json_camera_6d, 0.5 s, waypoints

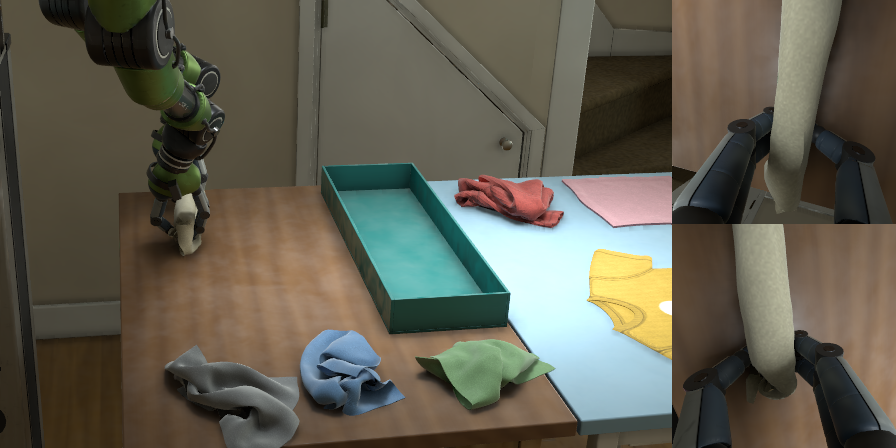R -256 9 1888, 20 76 62, 96 -26 0, 12, tips 0 -32 144, 12 -1 146, -12 -4 144. L -272 -46 2018, 28 94 18, -96 28 -1, 0, tips 0 21 143, 12 5 145, -12 7 142. Base. Camera 788, 4 -92 -39
{"right": {"position": [-0.256, 0.009, 1.888], "rotation": [-0.167, -0.598, 0.784, 0.965, -0.264, 0.004], "gripper": 0.012, "thumb": [0.000, -0.032, 0.144], "index": [0.012, -0.001, 0.146], "middle": [-0.012, -0.004, 0.144]}, "left": {"position": [-0.272, -0.046, 2.018], "rotation": [0.056, 0.172, -0.984, -0.960, 0.281, -0.006], "gripper": 0.000, "thumb": [0.000, 0.021, 0.143], "index": [0.012, 0.005, 0.145], "middle": [-0.012, 0.007, 0.142]}, "base": [0.000, 0.000, 0.000]}

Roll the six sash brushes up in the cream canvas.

{"right": {"position": [-0.262, 0.012, 1.888], "rotation": [-0.153, -0.601, 0.785, 0.977, -0.213, 0.027], "gripper": 0.073, "thumb": [0.000, -0.047, 0.145], "index": [0.012, 0.044, 0.146], "middle": [-0.012, 0.048, 0.145]}, "left": {"position": [-0.279, -0.043, 2.018], "rotation": [0.069, 0.169, -0.983, -0.972, 0.232, -0.029], "gripper": 0.074, "thumb": [0.000, 0.047, 0.145], "index": [0.012, -0.044, 0.146], "middle": [-0.012, -0.048, 0.146]}, "base": [0.000, 0.000, 0.000]}
